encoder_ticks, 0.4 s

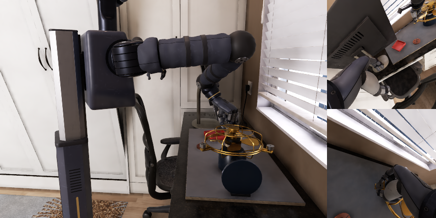R joints 99 29 -119 111 62 -92 141, 534 -178 143, 0 0 -100, 57 -82 0, 8, tips 13 31 124, 16 64 125, 7 43 70, -10 40 63, -21 40 56. L joints 81 98 -63 134 98 -64 8, 410 321 326, 0 0 -100, -87 49 0, 56, tips 15 -11 125, 24 -82 125, 6 -82 125, -10 -40 66, -22 -39 59. Torso joints 711. Base. Camera -117 -932 454, 41 89 -23, 91 -42 -2
3173,2383,697,3309,2755,997,3656,8,13,31,124,16,64,125,7,43,70,-10,40,63,-21,40,56,2974,3164,1326,3570,3160,1315,2143,56,15,-11,125,24,-82,125,6,-82,125,-10,-40,66,-22,-39,59,711,0,0,2048

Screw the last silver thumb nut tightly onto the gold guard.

3131,2322,758,3161,2937,877,3875,0,19,50,118,18,46,118,7,43,66,-10,41,58,-21,40,53,2976,3162,1329,3568,3163,1311,2143,56,15,-10,125,24,-82,126,6,-82,125,-10,-40,66,-21,-39,59,709,0,0,2048
